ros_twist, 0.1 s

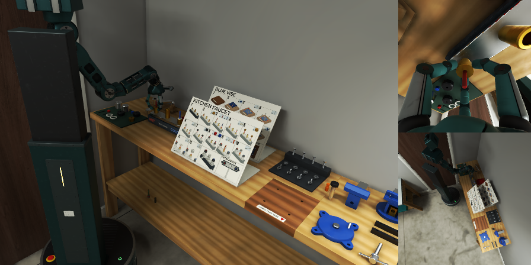R 400 -367 96, 0 0 -100, -91 41 0, 34, tips 0 -25 151, 22 13 152, -22 13 152. Base. Camera -1285 -526 791, 89 -6 -45, -4 -100 5

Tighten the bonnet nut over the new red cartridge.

twist: {linear: {x: 0.002, y: -0.004, z: -0.002}, angular: {x: -0.01, y: -0.02, z: 2.05}}
gripper: {position: 0.034}
thumb: {thumb_x: 0.000, thumb_y: 0.000, thumb_z: 0.000}
index: {index_x: 0.000, index_y: 0.000, index_z: 0.000}
middle: {middle_x: 0.000, middle_y: 0.000, middle_z: 0.000}
cmd_vel: {linear: {x: 0.000, y: 0.000}, angular: {z: 0.00}}
